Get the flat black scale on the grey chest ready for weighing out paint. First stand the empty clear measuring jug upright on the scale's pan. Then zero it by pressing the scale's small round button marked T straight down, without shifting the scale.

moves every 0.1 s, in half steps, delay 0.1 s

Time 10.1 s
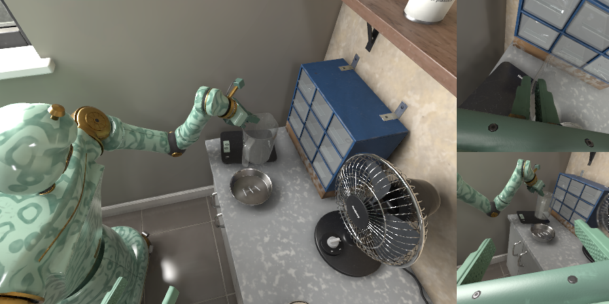C552 R463629276531517593589460478110e429688210 L524662416570564531546492412008e448689408

L483534570500482500500e473524499
L488532545500488500500
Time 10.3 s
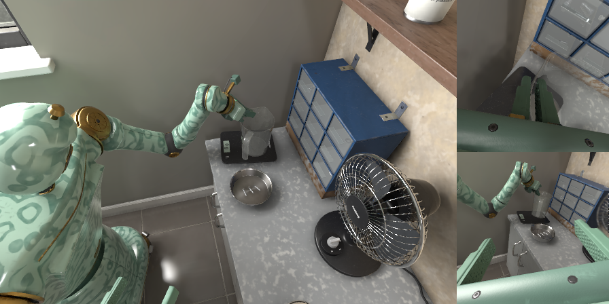C552 R462629276531517593589460478110e429688210 L521666426567564537554493416008e445691409

L494528523500494500500
L497524509
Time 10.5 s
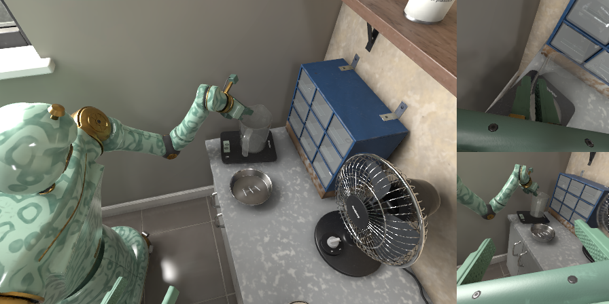C552 R463629276531517593589460478110e429688210 L520670432565564540558493419008e442694408

L497522501
L498520499
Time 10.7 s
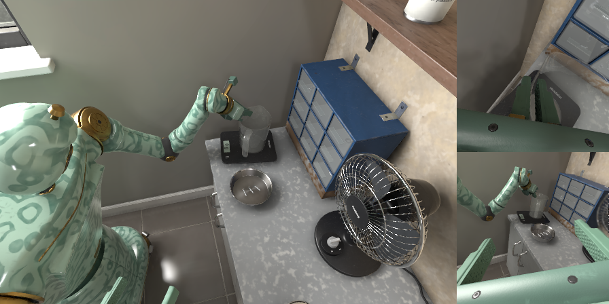C552 R463629276531517593589460478110e429688210 L520673433565564541558493419008e441695407

L498512499
hold
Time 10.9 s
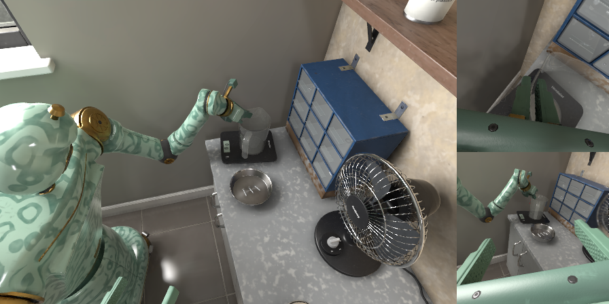C552 R462629276531517593589460478110e429688210 L520675433565564541558493419008e440697405

hold
hold
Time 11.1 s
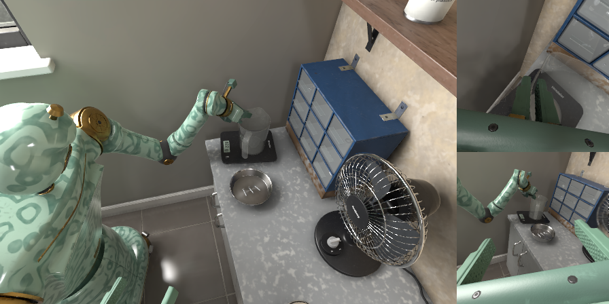C552 R462629276531517593589460478110e429688210 L520675433565564541558492419008e439697405

L500504500499500502526
L501498498
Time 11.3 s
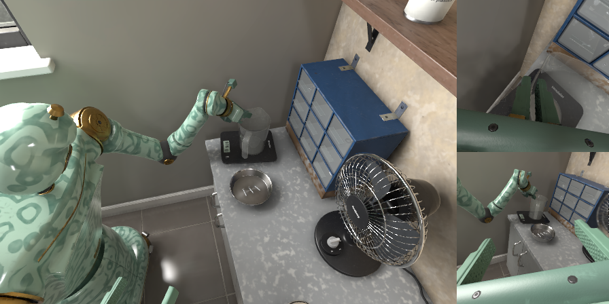C552 R462629276531517593589460478110e429688210 L520675433565564541558492419008e440697405

L499484497
L490464492
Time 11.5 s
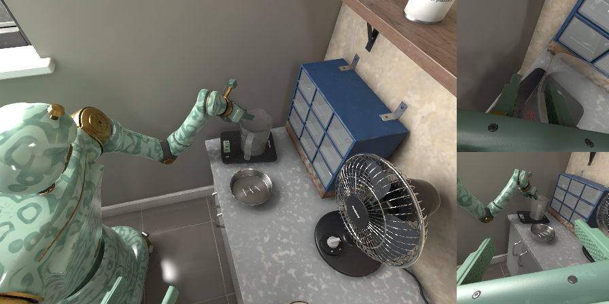C552 R463629276531517593589460478110e429688210 L520675433565564541558492419034e440697405

L480448480503504499500
L471442464503508499500
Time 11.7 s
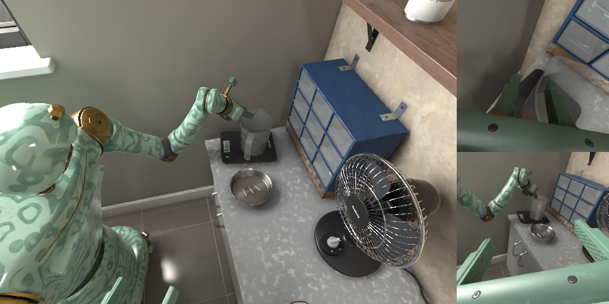C552 R462629276531517593589460478110e429688210 L519672432565564541559493419034e441695408

L458460444502512501500
L449484428503516503497
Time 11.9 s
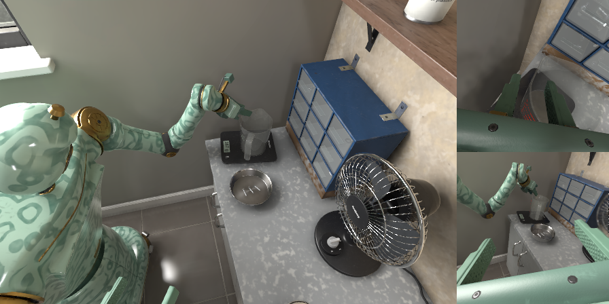C552 R463629276531517593589460478110e429688210 L516665429566563540556493418034e442692412

L449510424503520503500e465500536
L453536430503522503500e457526506
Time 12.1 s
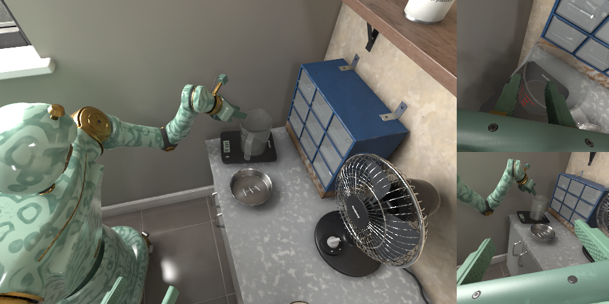C552 R462629276531517593589460478110e429688210 L510663421568563537552495415032e439690418

L464562447503522503500
L477582464503520503497
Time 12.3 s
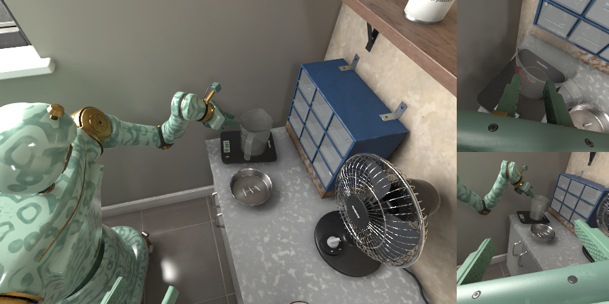C552 R462629276531517593589460478110e429688210 L505667413570563533545497411031e435693419

L485584476501516503500
L487576483502514501500
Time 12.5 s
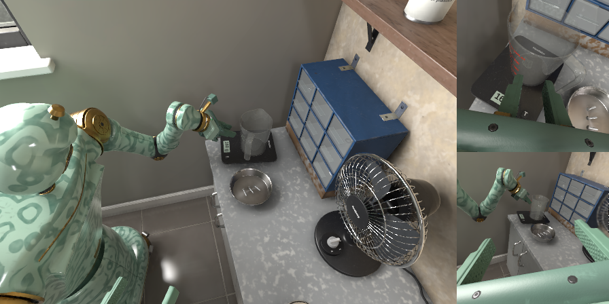C552 R463629276531517593589460478110e429688210 L503676409572564527537498407028e428702409

L490556488504510501500
L493536491502506501500
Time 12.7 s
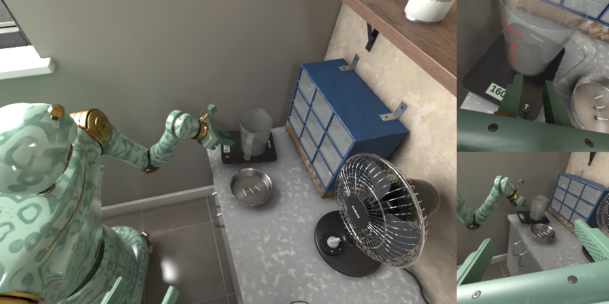C552 R463629276531517593589460478110e429688210 L502685407573564524532499405028e420708400

L497518497
L498504499500502500500
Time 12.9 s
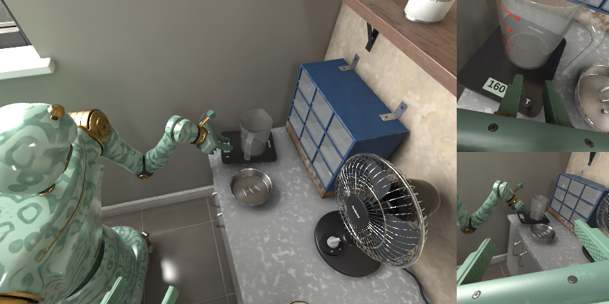C552 R462629276531517593589460478110e429688210 L501689406573564522529500404028e415710396

hold
hold
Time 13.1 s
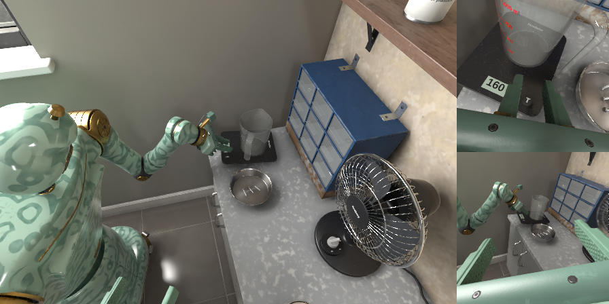C552 R462629276531517593589460478110e429688210 L501690406574564522529500404028e415711396

L498520499500500500481
L496540499500500500472
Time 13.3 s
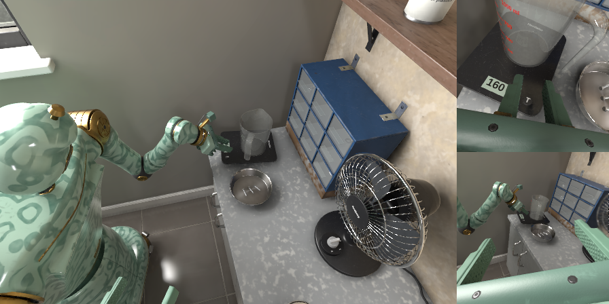C552 R462629276531517593589460478110e429688210 L501690406574564522528500404028e415711396

L497546497
L498546499
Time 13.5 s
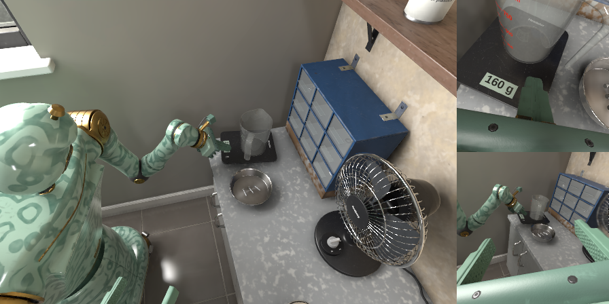C552 R462629276531517593589460478110e429688210 L500694406574564522528500404000e411712392

L498536499
L498526499
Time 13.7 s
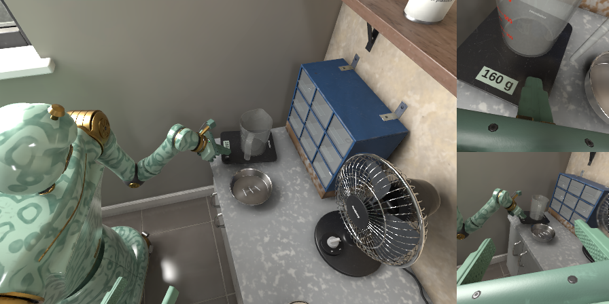C552 R462629276531517593589460478110e429688210 L500699405574564522528500404000e407713388

L498522499
L498518499
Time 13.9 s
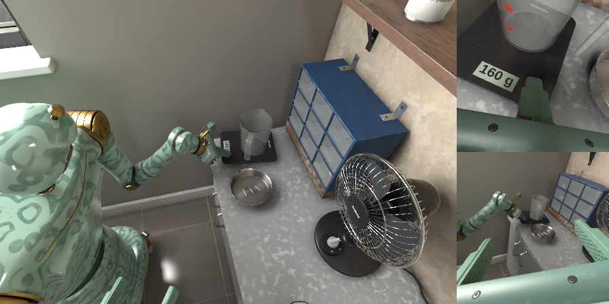C552 R462629276531517593589460478110e429688210 L500702405574564522528500404000e405713386

L498514499
hold
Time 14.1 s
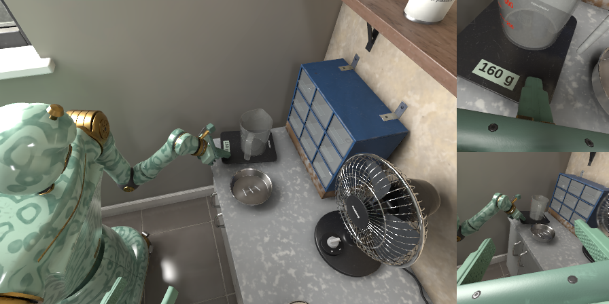C552 R462629276531517593589460478110e429688210 L500703405574563522528500404000e403714385

L502514501
hold
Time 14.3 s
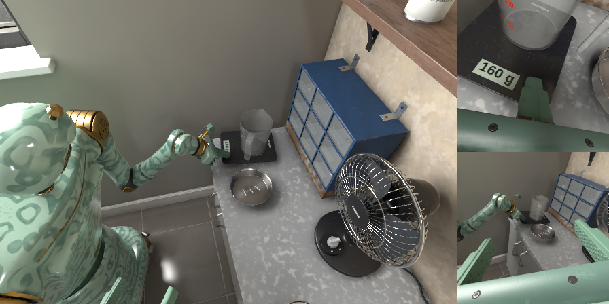C552 R462629276531517593589460478110e429688210 L500703405575563522528500404000e403714385

L500512500
L500498500
L500480500499500504510
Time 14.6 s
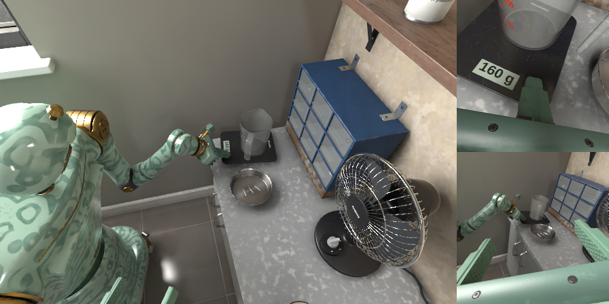C552 R462629276531517593589460478110e429688210 L500703405575563522528500404000e403714385

L501454496499498502507
L498436487499496502526
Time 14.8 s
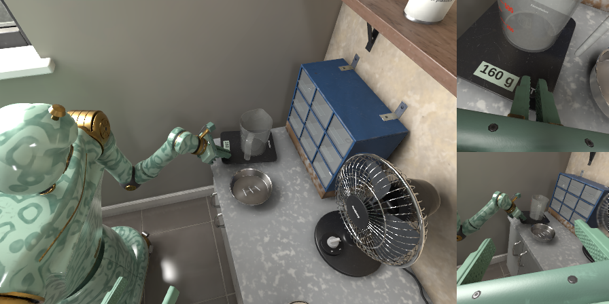C552 R463629276531517593589460478110e429688210 L500700405574564522529500404010e405714387

L496438475499490502500
L493448466499482504540
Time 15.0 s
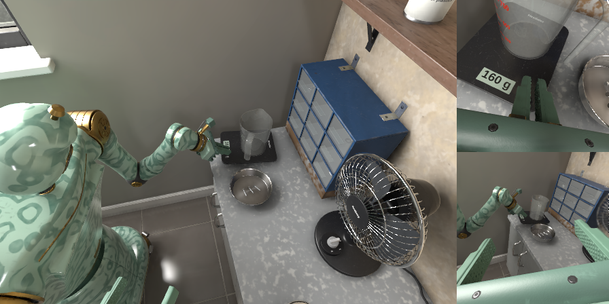C552 R462629276531517593589460478110e429688210 L500693403573564524531500405024e410712390

L493454461498480506530
L492456457499480504540e569480491
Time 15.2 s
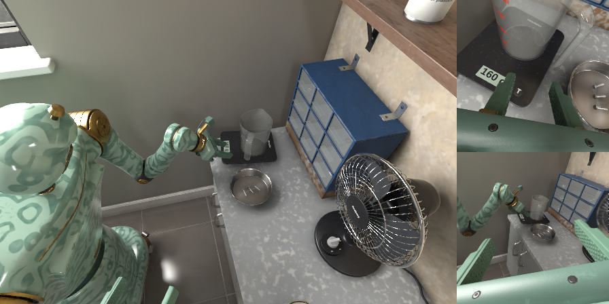C552 R462629276531517593589460478110e429688210 L499688399570566529538500408061e417711392

L492458457499480504530e563488421
L494458457497482503522e550488352
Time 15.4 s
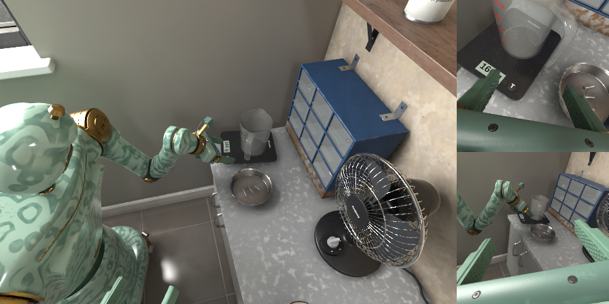C552 R462629276531517593589460478110e429688210 L498683395567566534545500411096e425708392

L493468466497486503500e527480348
L492478476499488504500e511478387
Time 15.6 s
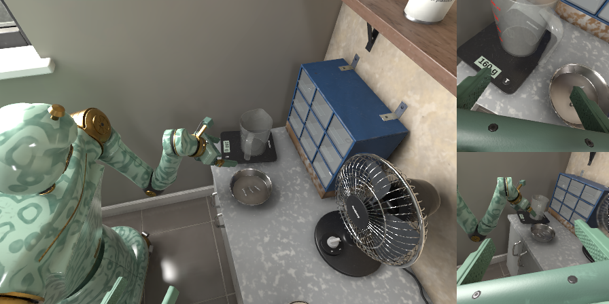C552 R463629276531517593589460478110e429688210 L498678390564567537550499414110e430707377

L495488490e504486442
L499496497e500496483
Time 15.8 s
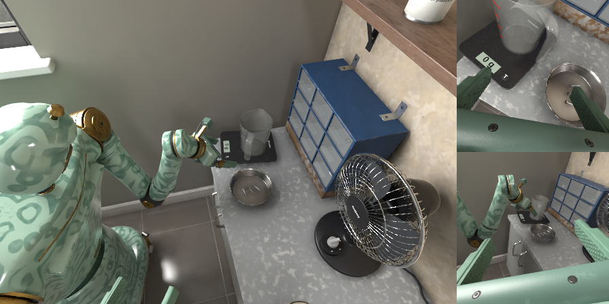C552 R462629276531517593589460478110e429688210 L497676388562568539554500416110e432705363

Le498502499
hold
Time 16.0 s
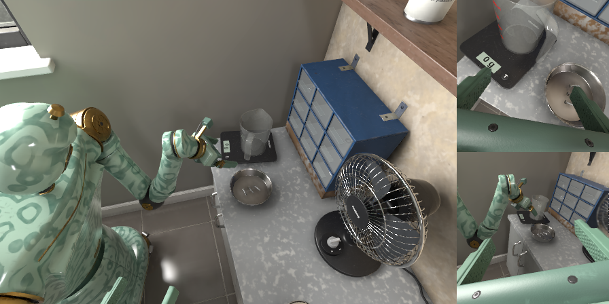C552 R463629276531517593589460478110e429688210 L497676388562568539554500416110e432704361

hold
hold
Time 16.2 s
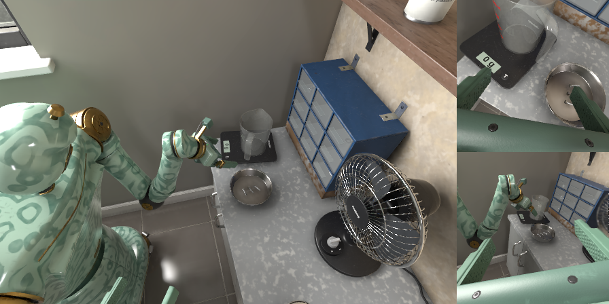C552 R462629276531517593589460478110e429688210 L497677388562568539554500416110e432704361

hold
hold
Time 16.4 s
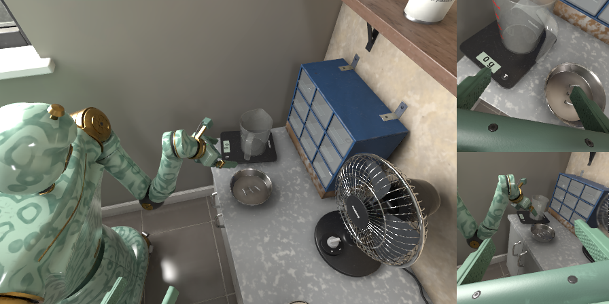C552 R462629276531517593589460478110e429688210 L497677388562568539554500416110e432704361

hold
hold
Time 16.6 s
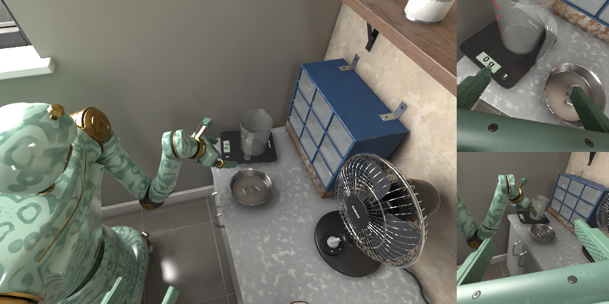C552 R462629276531517593589460478110e429688210 L497677388562568539554500416110e432704361

done
